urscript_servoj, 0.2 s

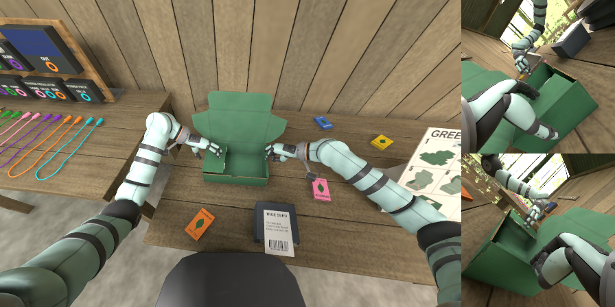R joints 31 53 -30 106 105 -47 -29, 490 -140 83, 19 40 -90, 38 81 44, 0, tips 18 37 67, 15 41 105, 5 36 62. L joints 43 16 -5 82 112 -117 -27, 507 84 73, -2 -27 -96, 9 96 -28, 71, tips 13 2 105, 18 -81 105, 4 -83 106. Torso joints 221. Base. Head 0 44. Camera 152 -1 557, 61 0 -79, 0 -100 0
servoj([0.5439, 0.9304, -0.5195, 1.8536, 1.8319, -0.8127, -0.5027]) # right
rq_move(255) # right
set_thumb([0.018, 0.037, 0.067]) # right
set_index([0.015, 0.041, 0.105]) # right
set_middle([0.005, 0.036, 0.062]) # right
servoj([0.7480, 0.2841, -0.0921, 1.4305, 1.9489, -2.0380, -0.4650]) # left
rq_move(31) # left
set_thumb([0.013, 0.002, 0.105]) # left
set_index([0.018, -0.081, 0.105]) # left
set_middle([0.004, -0.083, 0.106]) # left
set_torso([0.221])
set_base([0.000, 0.000, 0.0000])
set_head([0.0007, 0.7662])

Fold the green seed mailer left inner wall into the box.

servoj([0.5436, 0.9261, -0.5226, 1.8471, 1.8304, -0.8137, -0.5074]) # right
set_index([0.015, 0.041, 0.104]) # right
set_middle([0.005, 0.036, 0.063]) # right
servoj([0.7570, 0.2842, -0.1062, 1.4258, 1.9301, -2.0393, -0.4556]) # left
rq_move(54) # left
set_thumb([0.013, -0.002, 0.105]) # left
set_index([0.018, -0.075, 0.105]) # left
set_middle([0.004, -0.079, 0.106]) # left
